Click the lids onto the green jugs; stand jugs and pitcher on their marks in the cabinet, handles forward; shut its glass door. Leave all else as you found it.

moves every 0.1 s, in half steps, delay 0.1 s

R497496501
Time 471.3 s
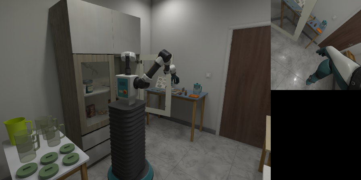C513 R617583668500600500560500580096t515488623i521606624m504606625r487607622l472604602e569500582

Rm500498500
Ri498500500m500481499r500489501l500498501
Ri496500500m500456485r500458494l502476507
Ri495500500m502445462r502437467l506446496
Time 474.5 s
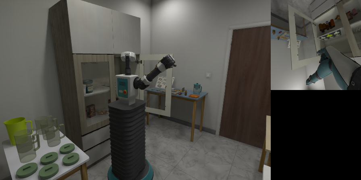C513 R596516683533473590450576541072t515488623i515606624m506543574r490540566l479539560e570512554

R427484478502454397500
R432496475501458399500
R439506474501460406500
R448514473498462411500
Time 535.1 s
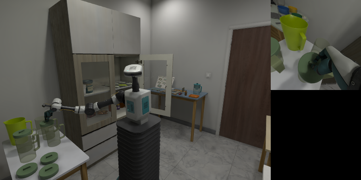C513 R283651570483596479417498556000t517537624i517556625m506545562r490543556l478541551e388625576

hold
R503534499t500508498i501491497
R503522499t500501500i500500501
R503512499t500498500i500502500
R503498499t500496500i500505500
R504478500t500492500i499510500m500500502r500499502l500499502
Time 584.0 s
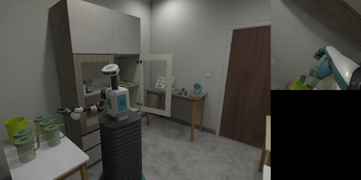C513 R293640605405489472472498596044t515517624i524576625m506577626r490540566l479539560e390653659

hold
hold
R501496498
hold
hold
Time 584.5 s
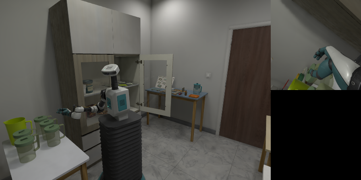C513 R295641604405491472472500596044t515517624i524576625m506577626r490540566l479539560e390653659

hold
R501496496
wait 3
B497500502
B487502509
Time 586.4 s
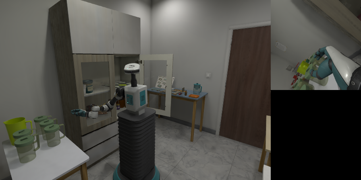C513 R339640593415491448448500585044t515517624i524576625m506577626r490540566l479539560e416654669

hold
hold
hold
hold
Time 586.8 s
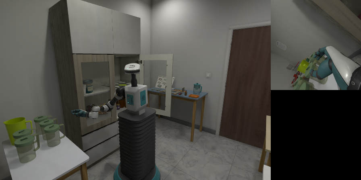C513 R338641591415492448447500585044t515517624i524576625m506577626r490540566l479539560e417654669

hold
hold
hold
hold
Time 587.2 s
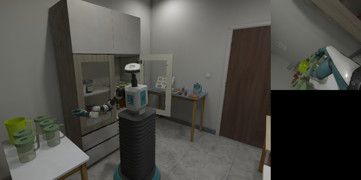C513 R339641592415491448447500585044t515517624i524576625m506577626r490540566l479539560e417654670

R502510490500496500500
R504522480500494500500
R505540470500490500500
R506550462500486500500
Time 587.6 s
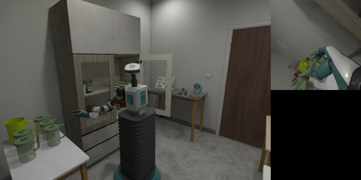C513 R339643590416492446446500584044t515517624i524576625m506577626r490540566l479539560e419656668

R505556461500484500500
R503550465500486500500
R498536471500490500500
R495520479
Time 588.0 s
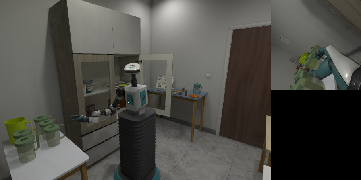C513 R340654582422491438438500578044t515517624i524576625m506577626r490540566l479539560e428664663

R495506490
hold
hold
hold
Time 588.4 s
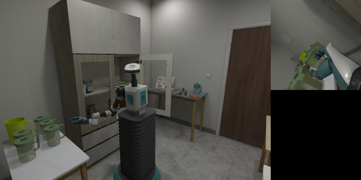C513 R339657579423491436436500577044t515517624i524576625m506577626r490540566l479539560e429666660

hold
hold
R502498501
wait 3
R499498480500502500500
R497502458500504500500
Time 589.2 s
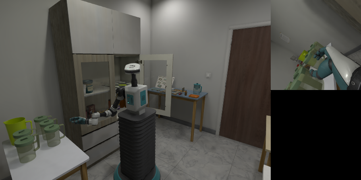C513 R339658579423492436436500577044t515517624i524576625m506577626r490540566l479539560e429666660

R494506433499506502500
R490508421500506500500
R483506424500504500500
R474504440500502500500
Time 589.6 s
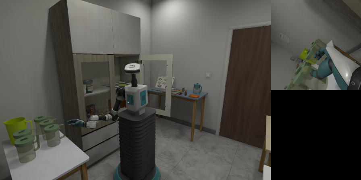C513 R337659566421491439439500579044t515517624i524576625m506577626r490540566l479539560e434673642

R466502456
R462498466
R465498473
R472498478
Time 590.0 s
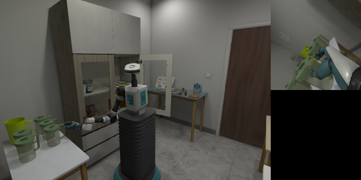C513 R329660557421491440440500580044t515517624i524576625m506577626r490540566l479539560e432672629

R486498486
hold
hold
Rt500505500i500496500m500494499
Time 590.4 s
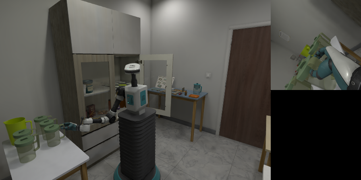C513 R326661554421491440440500580044t515517624i524576625m506577626r490540566l479539560e429671624

hold
R502496501i500496500m500494499
Rt500504500i500496500m500495500
Ri500496500
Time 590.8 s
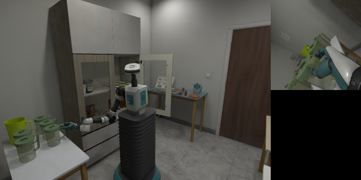C513 R326661554421491440440500580034t515522624i524572625m506570625r490540566l479539560e429671625

Rt500503500i500496500m500496500
Rt500503500i500496500m500496500
Rt500504500i500496500m500496500
Ri500496500m500496500
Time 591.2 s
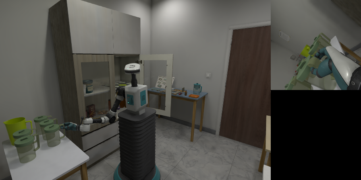C513 R326660554421491440440500580025t515526624i524567625m506565625r490540566l479539560e429671625

Rt500504500i500496500m500496500
Rt499504500i500496500m500496500
Rt499504500i500496500m500496500
Rt500504500i500496500m500495500
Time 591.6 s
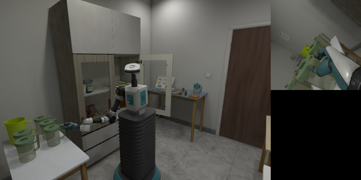C513 R326660554421491440440500580016t515530624i524562625m506560625r490540566l479539560e429671625

Rt500499500i500496500m501500500
Ri500496500
Ri500496500
Ri500496500
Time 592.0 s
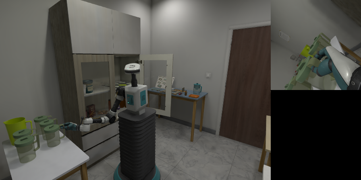C513 R326660554421491440440500580014t515530624i524557625m507560625r490540566l479539560e429671625

Ri500495500
Ri500495500
Rt501507499i499498499m499496499r500500499l500500499
Rt501515496i498497497m499493497r500500497l500500497
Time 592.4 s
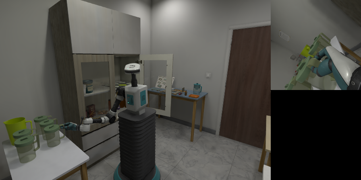C513 R326660554421491440440500580013t515529624i524553626m507560625r490540566l479539560e429671625

Rt502520494i498494496m499492496l501500497
Rt502518494r500500497
Rr500500497l501501498
Ri499496499l501500498
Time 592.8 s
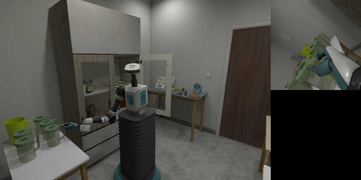C513 R326660554421491440440500580009t515531624i523551623m506560625r490540563l479539557e429671625

Rr500500497l500500498
Rl500500498
R502492501r500501497l500500498
R502474501
R506452502r500501498l500501498
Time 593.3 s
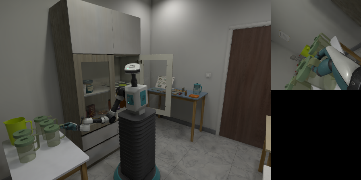C513 R326660554421491440440500580009t515532624i523551624m506560625r490541559l479540553e429671625

R519428512
R534414524
R545408533499502502500r499501499l500501499
R549408534
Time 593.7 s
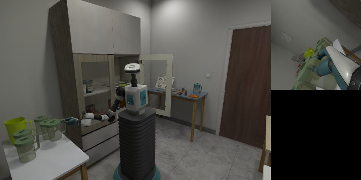C513 R330646558420492440440500580009t514532624i523551624m506561625r490541557l478541552e427670629

R542402529499506502500
R532398523500508500500r500501499
R522392515500512500500
R517390511499514502500
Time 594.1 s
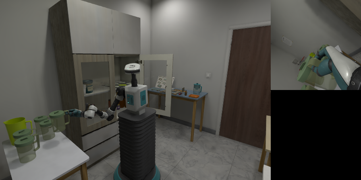C513 R337626564418492444443500582009t514532624i523551624m506561625r490542556l478542551e423668634

R516388508499514502500
R515388510499514502500
R515390510499514502500
R515388510499516502500
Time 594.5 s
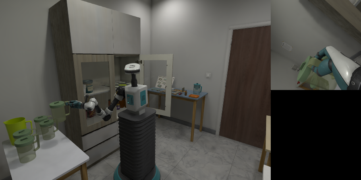C513 R340604566413492452452500588009t514532624i523551624m506561625r490543556l478542551e416663624

R515390510499516502500
R515390510499514502500
R515396510499514502500
R513404510499512502500
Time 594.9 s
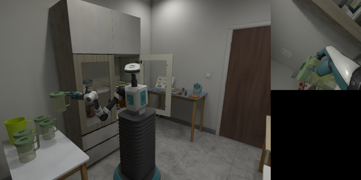C513 R342582568408492462461500592009t514532624i523551624m506561625r490543556l478542551e411655608

R512426507500510500500
R509448506
R506472502499504502500
hold
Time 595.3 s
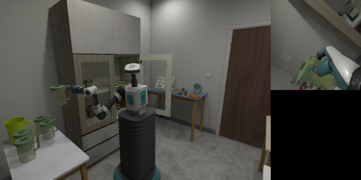C513 R343569570406492467467500594009t514532624i523551624m506561625r490543556l478542551e409647596

R504496500
hold
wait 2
R506496500
hold
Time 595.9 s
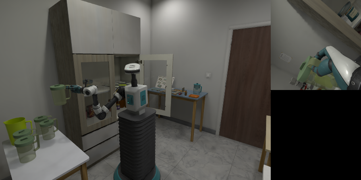C513 R343569570406492468468500595009t514532624i523551624m506561625r490543556l478542551e409646595

hold
hold
B499500499
B494501497
B487502495
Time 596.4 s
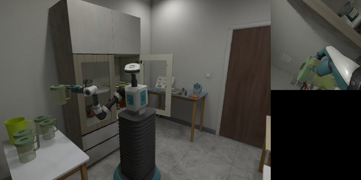C513 R344569570406492468468500595009t514532624i523551624m506561625r490543556l478542551e409647595

B479503492
B473504489
R507494503 B466506485
B461507483
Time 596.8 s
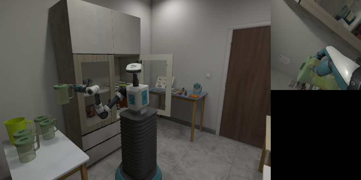C513 R349569579405491470470500595009t514532624i523551624m506561625r490543556l478542551e415647602

B455508481
B449508478
B444509476
B440510474
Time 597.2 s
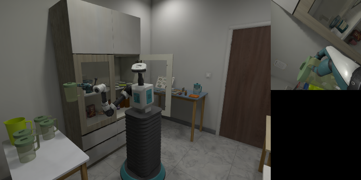C513 R361569599403492475475500597009t514532624i523551624m506561625r490543556l478542551e429647619

B436511473
B432512471
B431513470
B428513469
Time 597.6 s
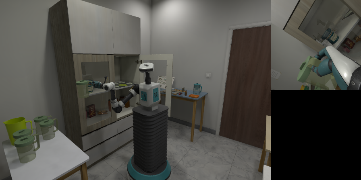C513 R382569628402491483483500599009t514532624i523551624m506561625r490543556l478542551e451647642

B426513468
B426513468
B426514468
B427514469
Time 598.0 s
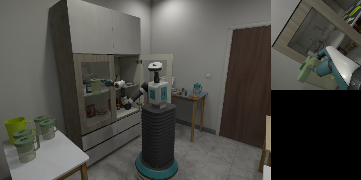C513 R408569659401491492492500600009t514532624i523551624m506561625r490543556l478542551e478647666

B429513470
B429512470
B431512470
R506494502 B436511472
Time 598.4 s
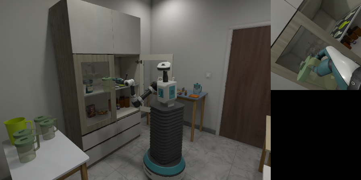C513 R437569686400492501501500600009t514532624i523551624m506561625r490543556l478542551e508647687

B440511474
B443510476
B448509478
B454508480
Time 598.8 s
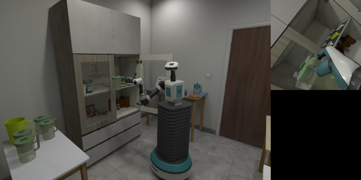C513 R464569708401491509509500600009t514532624i523551624m506561625r490543556l478542551e534647704

B460507483
B466505485
B472504488
B479503491
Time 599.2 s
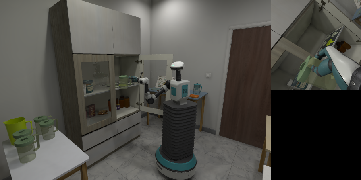C513 R483569722401491514514500599009t514532624i523551624m506561625r490543556l478542551e552646714

B486503494
B493501497
B500500496
B507497489
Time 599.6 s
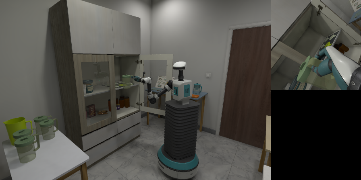C513 R491568727402491516516500599009t514532624i523551624m506561625r490543556l478542551e559646717

B514493478
B521489467
B528485457
B534482448
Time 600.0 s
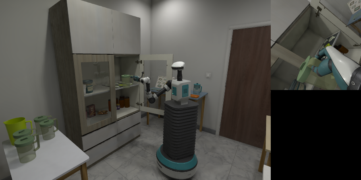C513 R487568736403491522522500598009t514532624i523551624m506561625r490543556l478542551e556646723

B538479440
B542477433
B545475428
B547474425
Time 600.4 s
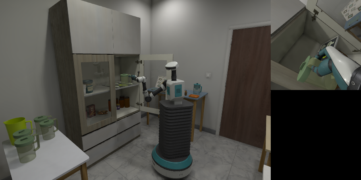C513 R480569765408492538538500593009t514532624i523551624m506561625r490543556l478542551e546646741

B548473423
B549472422
B547473425
B545475429
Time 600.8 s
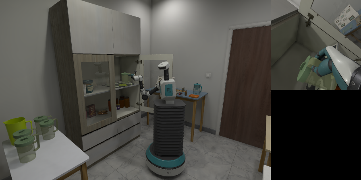C513 R479569804419491557558500582009t514532624i523551624m506561625r490543556l478542551e538646766

B542477432
B539479438
B533482448
B527485457
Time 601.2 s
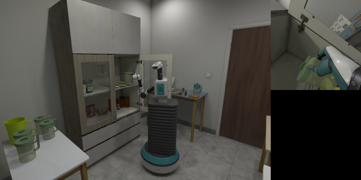C513 R485569839432492572573500569009t514532624i523551624m506561625r490543556l478542551e535646789

B521489467
B515493477
B508497488
hold
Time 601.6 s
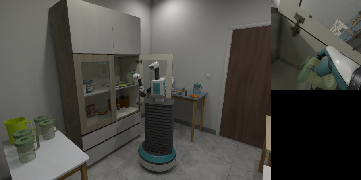C513 R492569856439491579579500561009t514532624i523551624m506561625r490543556l478542551e536647801

hold
hold
hold
hold
